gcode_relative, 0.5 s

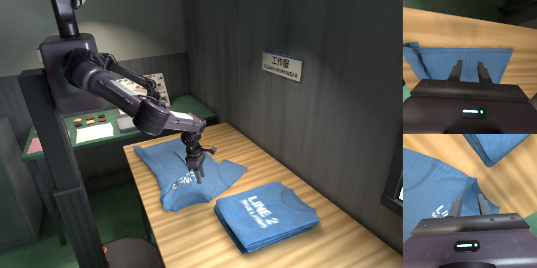R 446 -261 119, 13 -5 -99, -61 -79 -4, 36. L 433 364 114, 12 0 -99, 99 4 12, 36. Base. Camera 98 -1240 842, 31 84 -44, 92 -38 -6

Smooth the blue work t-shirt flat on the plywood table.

T1 G91 G1 X38.7 Y0.2 Z-12.2 A3.0 B3.6 C-19.6 S36.2
T2 G91 G1 X35.5 Y1.0 Z-12.1 A0.0 B3.6 C0.4 S35.8
